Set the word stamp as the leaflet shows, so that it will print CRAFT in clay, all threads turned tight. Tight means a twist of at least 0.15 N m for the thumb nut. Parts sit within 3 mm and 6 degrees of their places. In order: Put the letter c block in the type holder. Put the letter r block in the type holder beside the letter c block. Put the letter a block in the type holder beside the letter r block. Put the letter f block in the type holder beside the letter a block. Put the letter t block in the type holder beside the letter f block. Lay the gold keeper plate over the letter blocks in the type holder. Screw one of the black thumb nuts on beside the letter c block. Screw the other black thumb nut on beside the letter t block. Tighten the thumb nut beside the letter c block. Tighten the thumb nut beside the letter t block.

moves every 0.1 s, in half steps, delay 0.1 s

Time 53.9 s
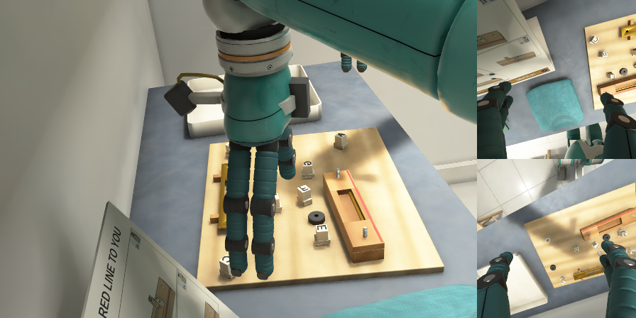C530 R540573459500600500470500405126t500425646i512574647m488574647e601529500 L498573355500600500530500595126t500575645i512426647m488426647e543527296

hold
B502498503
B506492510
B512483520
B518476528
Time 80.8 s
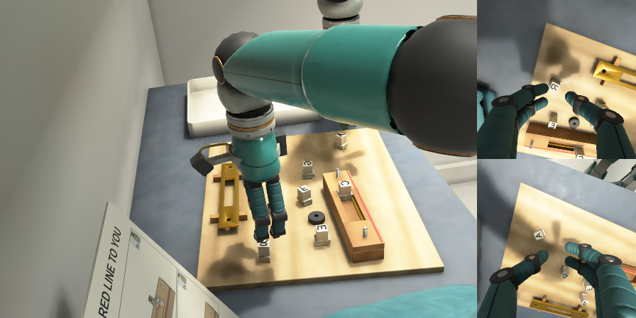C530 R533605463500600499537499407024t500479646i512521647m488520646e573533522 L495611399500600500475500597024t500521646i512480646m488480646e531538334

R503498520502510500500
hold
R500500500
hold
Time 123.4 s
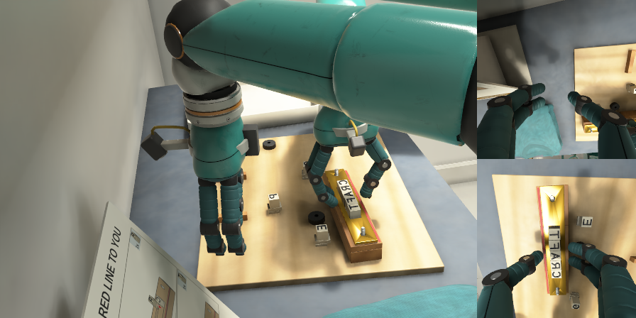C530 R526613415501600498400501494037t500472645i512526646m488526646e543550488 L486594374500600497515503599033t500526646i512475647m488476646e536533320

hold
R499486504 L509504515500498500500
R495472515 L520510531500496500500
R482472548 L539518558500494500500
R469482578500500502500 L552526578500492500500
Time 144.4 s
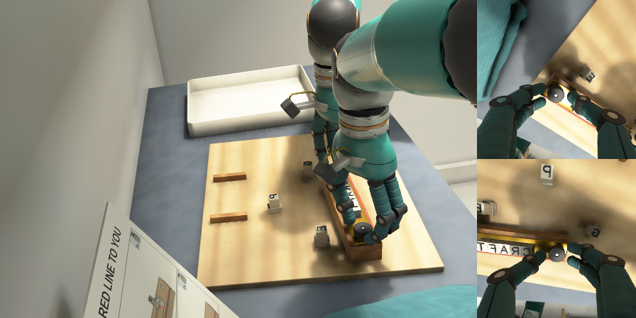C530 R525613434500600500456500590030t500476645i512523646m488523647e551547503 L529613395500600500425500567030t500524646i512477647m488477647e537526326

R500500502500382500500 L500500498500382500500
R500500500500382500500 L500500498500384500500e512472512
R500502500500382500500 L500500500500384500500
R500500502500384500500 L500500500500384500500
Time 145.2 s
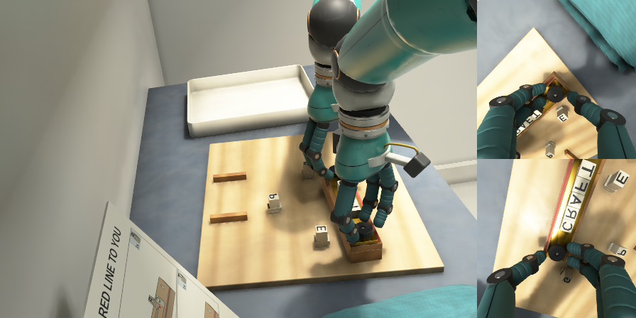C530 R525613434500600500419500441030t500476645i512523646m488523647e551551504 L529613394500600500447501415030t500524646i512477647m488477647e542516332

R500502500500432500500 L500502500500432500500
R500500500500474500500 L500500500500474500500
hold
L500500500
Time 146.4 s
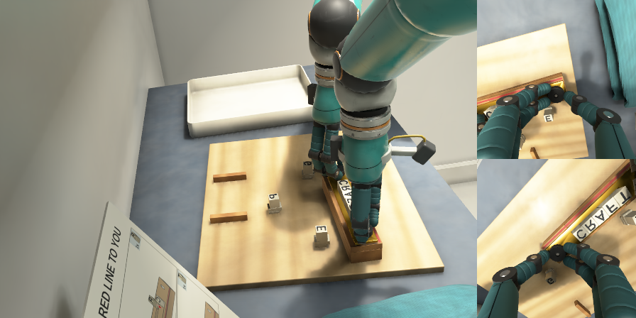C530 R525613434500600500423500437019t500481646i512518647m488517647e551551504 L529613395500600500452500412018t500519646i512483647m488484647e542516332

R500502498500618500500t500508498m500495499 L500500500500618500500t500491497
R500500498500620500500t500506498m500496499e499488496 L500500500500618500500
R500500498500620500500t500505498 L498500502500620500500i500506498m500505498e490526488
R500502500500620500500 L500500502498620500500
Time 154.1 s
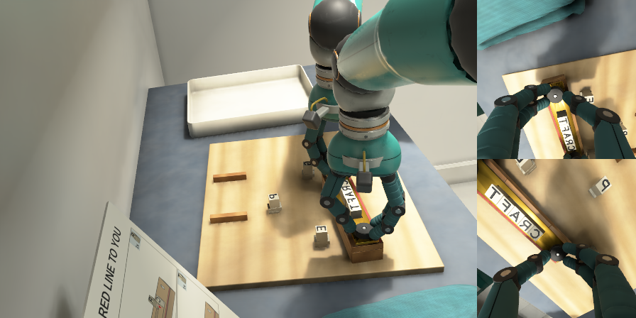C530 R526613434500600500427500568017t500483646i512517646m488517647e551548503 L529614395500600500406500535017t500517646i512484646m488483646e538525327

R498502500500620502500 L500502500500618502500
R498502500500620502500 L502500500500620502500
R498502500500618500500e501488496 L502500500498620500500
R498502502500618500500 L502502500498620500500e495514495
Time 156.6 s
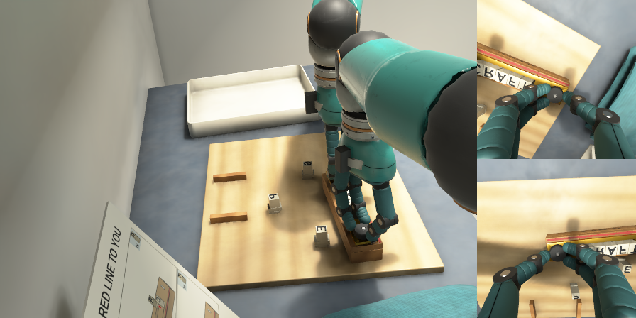C530 R525614434500600500501500400018t500482646i512517647m488517647e553536501 L530614394500600500540500408018t500518646i512483647m488482647e533541321

R500496500500444500500t500495500i500504500m500504500 L500496500500444500500t500505500i500495500m500496500
R498490500500410500500t500495500i500505500m500505500e500504502 L500492500500410500500t500505500i500494500m500495500e505482503
R498492498500394500500i500503500e500504502 L500492502500396500500i500496500m500497500e505478503
R498496498500392500500m500502500 L500496502500392500500i500498500e503484508
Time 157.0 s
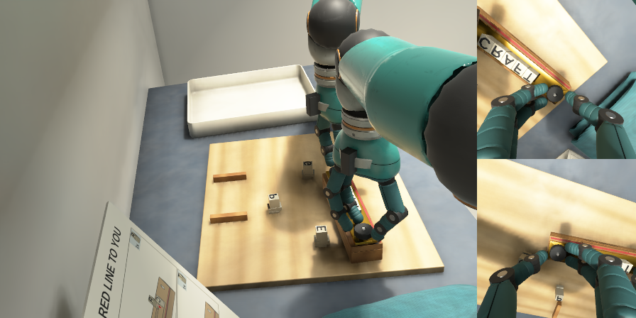C530 R525613435500600500540500408027t500478646i512521647m488521647e553537501 L529613394500600500572500431026t500522646i512479647m488478647e534539321

R498500498500392500500 L500500502500392500500
R500502498500392500500 L500500502502392500500
R500500498500392500500 L500500502502392500500e505484503
R500500498500392500500 L500500500500392500500
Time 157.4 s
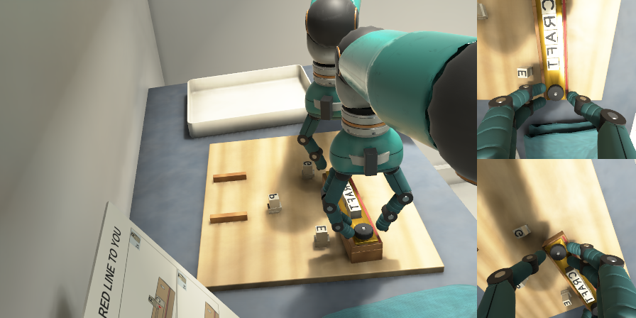C530 R525613434500600500594500465030t500476646i512523647m488523647e552540502 L530613395500600500600500504030t500524646i512477647m488477647e534537322

R500500498500392500500e498508502 L500500502500392500500
R502500500500392500500 L500500502500392500500
R502500500500392500500 L498500502502392500500e505482507
R500500500500392500500 L498500500502392500500
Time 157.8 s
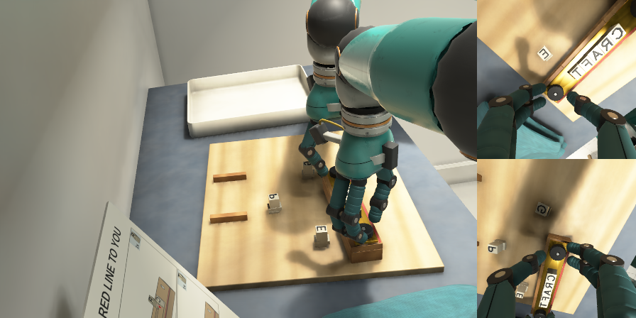C530 R525612434500600500590500543030t500476646i512523647m488523647e552542502 L530613395500600500567500575030t500524646i512477647m488477647e535534323

R500500498500392500500 L498498500500392500500
R502502498500392500500e498508500 L500500500500392500500e505482507
R502502500500392500500 L498502500500392500500
R502502500500400500500 L498502500500400500500
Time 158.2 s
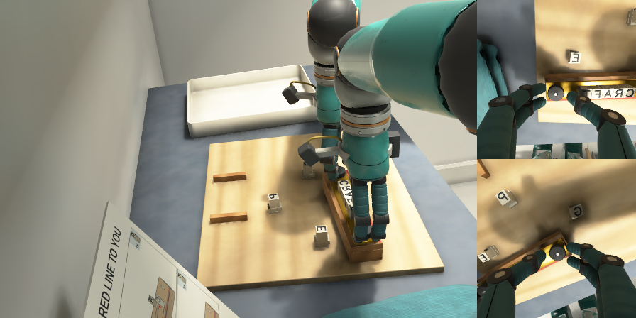C530 R525613434500600500531500595030t500476646i512523647m488523647e551545503 L529613395500600500492500600030t500524646i512477647m488477647e536530324

R500502500500436500500 L500502500500438500500e503490506
L500500500500476500500
hold
hold
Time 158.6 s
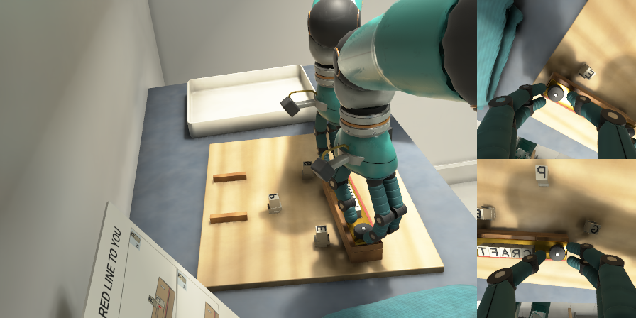C530 R525613434500600500483499599030t500476646i512523647m488523647e551547503 L529613395500600500447500585030t500524646i512477647m488477647e537528326

R500500502494500499500t500505500i500496500m500496500 L500500500507502503500t500495500i500505500m500505500
R500498502489500498500t500506500i500495500m500495500 L500500498511502506500m500506500
R502498502491500497500t500506500i500495500m500495500 Lt500494500i500506500
R502500498496508499500t500506500i500495500m500495500 L500500500502508502500t500494500i500506500m500506500
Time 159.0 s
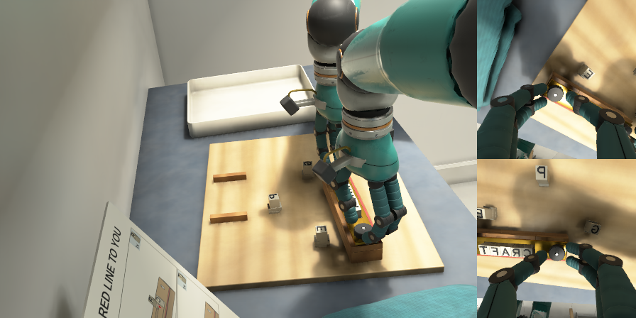C530 R525613434500600497484503599024t500479646i512520647m488521647e552547505 L529613395498600504447496585024t500521646i512479647m488480647e538528323

R500502500500546500500t500506500i500495500m500495500 L500502500500546500500t500495500i500506500m500506500
R498504500500586500500t500506500i500495500m500495500e504486499 L500504500498588500500t500495500i500506500m500506500e495514495
R500504500500608500500t500501500i500501500m500495500 L500504500498608500500t500499499i500502499m500501499
R500506500500612500500t500506497i500496498m500495498 L500506500500612500500t500494497i500504498m500504498
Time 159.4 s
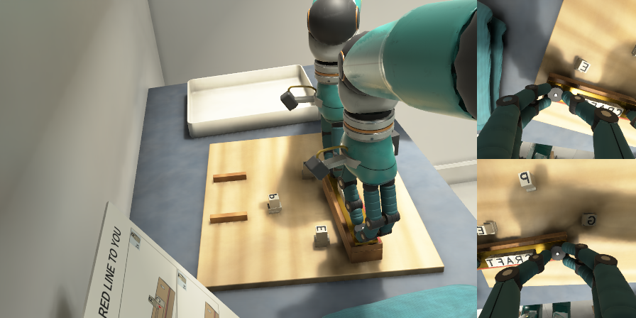C530 R525613434499600495526505596014t500485646i512516647m488516647e553545506 L529613395499600505488495599014t500516646i512485647m488485647e537531321

R498508500500612500500m500496498 L500508500500612500500e491524497
R498508500500612500500t500508497i500494499m500495498 L500508500500612500500e492518501
R500508502500612498500 L500508500498612500500e491518506
R500510502500610498500 L500510500498612500500e491518506
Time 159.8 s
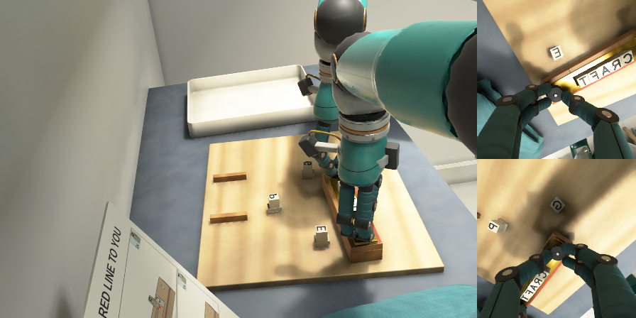C530 R525613434495600497584506554012t500486645i512515646m488515646e553544505 L529613395503600505557495582013t500515645i512485647m488485646e536534321

R500512502500612498500 L500510498498612498500
R500512502502612498500e496486487 L500510498500612498500
R500512502502612498500 L500512500500612500500
R500512502502612498500 L500510500500612500500
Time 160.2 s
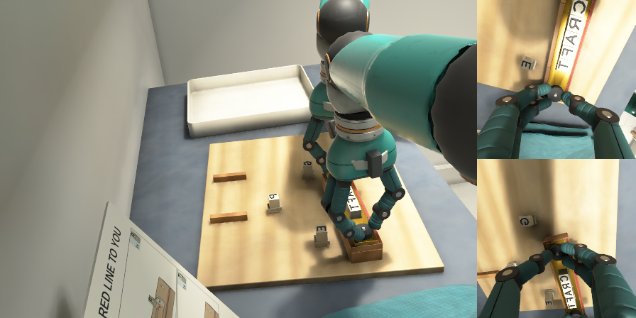C530 R525613434495600501597505475012t500486645i512515646m488515647e552541503 L529613395505600501599495514013t500515645i512484647m488486646e534537322

R500512502500612498500 L500510500498612500500e492514512
R500512502500612500500 L500510500498612500500t500495499i500506498m500502500e494510511
R500512500500612500500 L500510502498614498500e493510509
R498512498500606500500i500498499m500492497 L500510502500606498500e493516509
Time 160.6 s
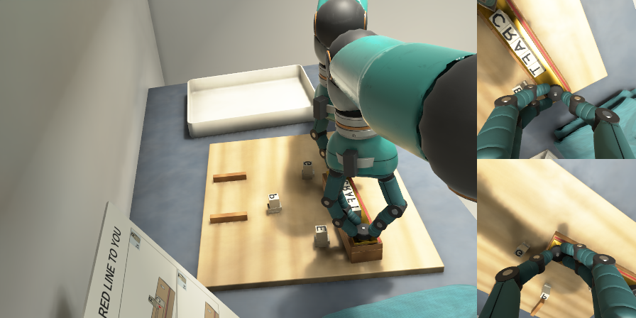C530 R526613434497600505548505412012t500486645i512513646m488517647e552539500 L529613394503600497578496437013t500515645i512483647m488487646e533540323

R496512499500568498500 L502510502500568498500i500509498m500500501e496508503
Le498504500
Ri500498499m500493498 L505510503500506498500
hold
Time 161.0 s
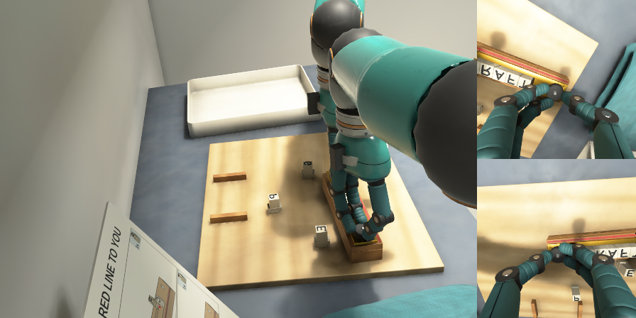C530 R526613434501600506500506400012t500486645i512512646m488517647e551537499 L529613394501600495538495408013t500515645i512482647m488489646e532541323

R494510501t500505499i500499500m500494499 Lt500496499i500507498
R494504501498498500500t500502500m500498500 L506504501500498498500t500499499i500502499m500499500
R494498501498494502500t500499500i500501500m500501500 L506498501500494498500t500501500i500499500
R496498501500488502500t500498500i500502500m500502500 L504496501500488498500t500502500i500498500m500498500
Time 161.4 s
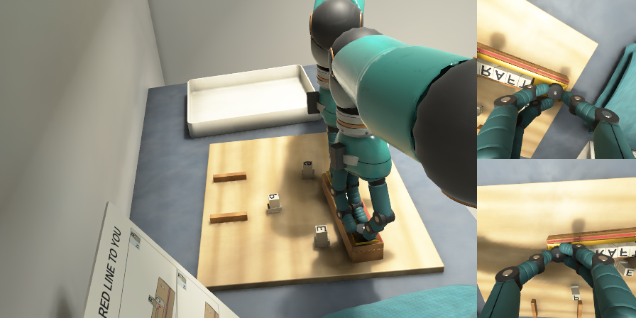C530 R526613434500600505501505400013t500485645i512512646m488518647e551537499 L529613394501600495539495408013t500516645i512481647m488489646e532541324

R498496500500476500500t500496500i500503500m500503500 L502496502502478500500t500504500i500497500m500496500
R498494500493448497500t500495500i500504500m500504500 L500492500507448503500t500505500i500496500m500495500
R498492500489418496500t500493500i500509500m500505500 L500488500509418507500t500506500m500491500
R500494500493404497500t500494500m500502499e505510515 L502492502505404505500i500498499e509482492
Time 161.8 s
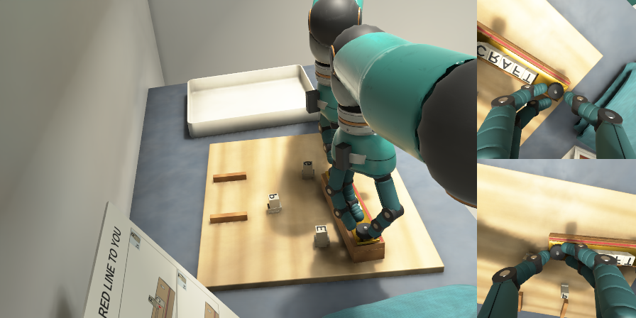C530 R525612434500600501538501407022t500480645i512517646m488522647e552539502 L529611394501600499570499429023t500521645i512477648m488484646e534540321

R500498500498402500500 L500498502502402502500t500503500m500494501e506482499
R500500498500402500500 L500502500502402500500i500500499
R498502498500402500500 L500502500500402500500e503488504
R498506498500402500500 L500506500500402500500m500499500
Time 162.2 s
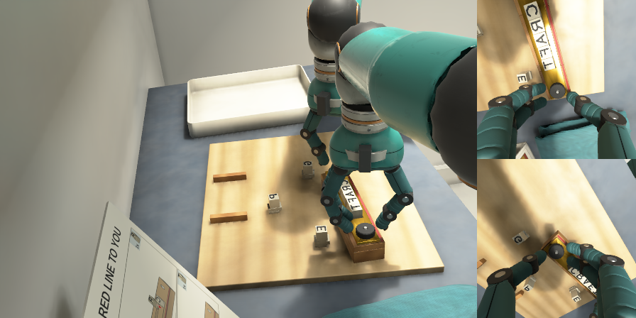C530 R525611434500600500586500448029t500476646i512522646m488523646e552540502 L529611395500600500599500485029t500523645i512477647m488478647e534537321

R500508500500408500500 L500508502500408500500
R502506500500442500500 L500506500500442500500e501494506
R500502500500478500500 L500502500500478500500
hold
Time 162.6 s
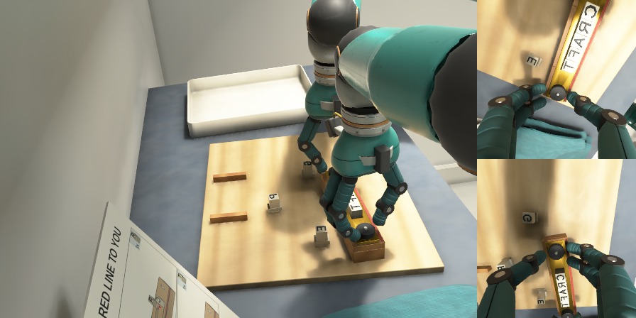C530 R525612434500600500600500499029t500476646i512523646m488523646e552544503 L529612395500600500593500537029t500524645i512477646m488477646e535536322

R500500500
Rt500504500i500497500m500497500 L500500500502502498500t500497500i500504500m500504500
R500500500499500506500t500505500i500496500m500496500 L500500500503502493500t500496500i500505500m500505500
R498500500500500510500t500505500e504490501 L502500502505500491500
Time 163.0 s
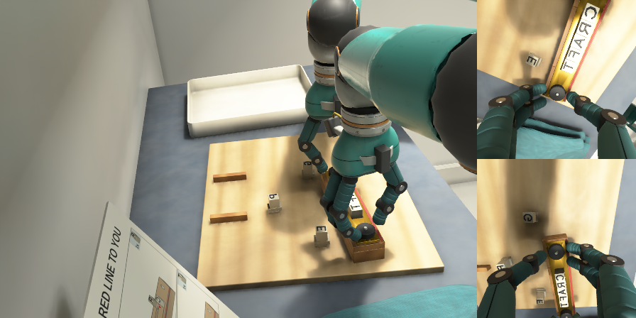C530 R525612434498600500600502499025t500479646i512521646m488521646e552544503 L530612395502600501593498537025t500522645i512479646m488480647e535536322

R500500498499500508500t500505500i500496500m500496500 L502500502503500493500t500496500i500505500m500505500
R500500498t500505500i500496500m500496500 Lt500496500i500505500m500505500
Rt500505500i500496500m500496500 Lt500496500i500505500m500505500
Rt500505500i500496500m500496500 Lt500496500i500505500m500505500
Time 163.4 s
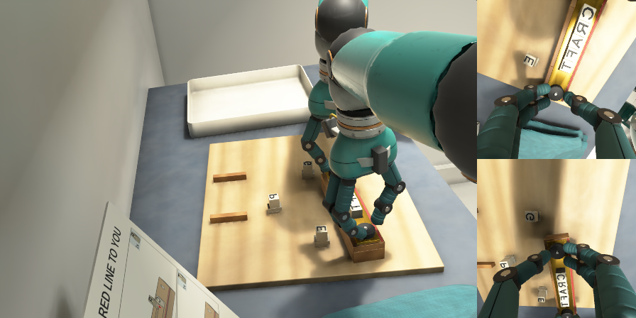C530 R525612434495600500600505499016t500484645i512517646m488517646e552542503 L530612395505600502593494537016t500518645i512484646m488485647e535536321

Rt500505500i500496500m500496500 Lt500496500i500505500m500505500
R500502500500506500500t500505500i500496500m500496500 L500500500500504500500t500496500i500505500m500501500
R500504502500530500500t500505500i500501500m500496500 L500504500500528500500t500496501i500501500
R500508502500556500500t500505500m500501500 L500508500500556500500t500496501m500499500
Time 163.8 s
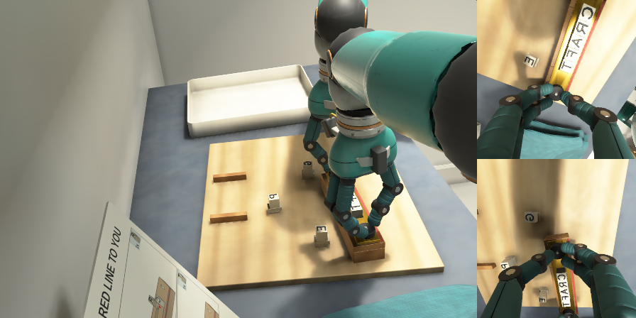C530 R525612434495600500600505495008t500489646i512514647m488514647e552542504 L530612395505600502594495534008t500513645i512487647m488487647e535536321

R500512500502568498500t500501500i500499500m500499500 L502512500500568500500t500496500i500500499e493514509
R500516502502570498500t500508496i500492498m500493497 L500516498498570500500t500495500e493512509
R503520504502572498500t500516491i500484494m500486494e496496490 L499520496498570500500t500495500e493514505
R503520506502572498500t500523487i500479491m500482492e497496492 L497520494498572500500t500498499i500503499m500505498e493516505
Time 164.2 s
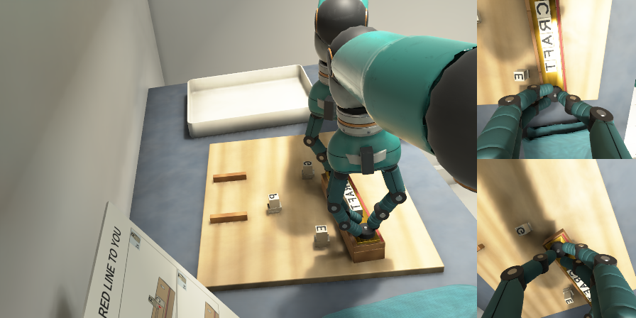C530 R524612434494600502586506449006t500491645i512516647m488512646e552542502 L530612396505600500599495485006t500509645i512487646m488484648e534538322

R505520505499572496500t500523487e497500492 L495522493498572500500t500489494i500510496m500513495e493516507
R505520503499572496500 L495522493498572500500t500481489i500516493m500520492
R505520503501574496500 L495520493498572500500t500478488i500517493m500522491
R503520504501574496500 L495520495498572500500i500516493
